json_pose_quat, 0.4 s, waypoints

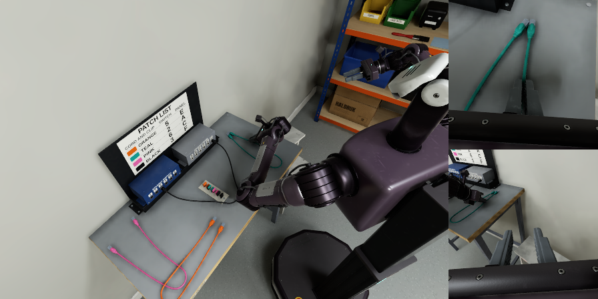R 582 -344 234, 41 82 -39, 89 -45 0, 30. L 578 162 24, 51 43 -75, 64 -77 0, 4. Base. Camera -181 560 965, 61 -20 -76, -37 -93 -6
{"right": {"position": [0.582, -0.344, 0.234], "rotation": [0.290, -0.711, -0.436, -0.468], "gripper": 0.030}, "left": {"position": [0.578, 0.162, 0.024], "rotation": [0.121, -0.878, -0.320, -0.336], "gripper": 0.004}, "base": [0.000, 0.000, 0.000]}

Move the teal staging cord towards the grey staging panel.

{"right": {"rotation": [0.290, -0.709, -0.436, -0.472]}, "left": {"position": [0.586, 0.127, 0.020], "rotation": [0.092, -0.903, -0.233, -0.348], "gripper": 0.000}}
